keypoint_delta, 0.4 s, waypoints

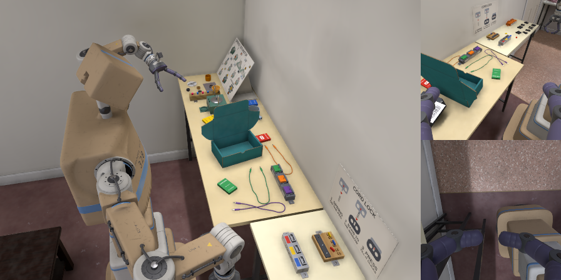R 18 1032 483, 0 100 0, -99 0 -12, 17, tips 0 -17 130, 0 16 130. L -199 763 1367, 64 46 -61, -66 -8 -75, 126, tips 0 75 146, 0 -74 147. Base. Camera 1159, -2 63 78, 100 3 0

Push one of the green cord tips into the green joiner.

R501500500495500500504500501t500500500i500500500 L501501501500499500500499500 B559597562
